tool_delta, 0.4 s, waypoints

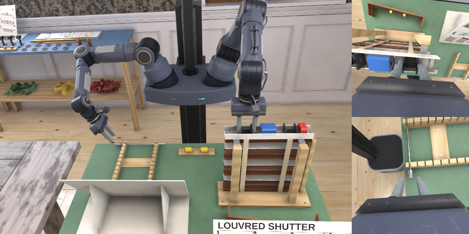R -382 955 1170, 47 88 -3, -6 0 -100, 34. L 201 692 853, 0 100 0, -100 0 7, 39. Base. Camera 1019, -4 59 81, 100 7 0

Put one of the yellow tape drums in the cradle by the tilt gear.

R500500500 L499500495500500500515 B500500500
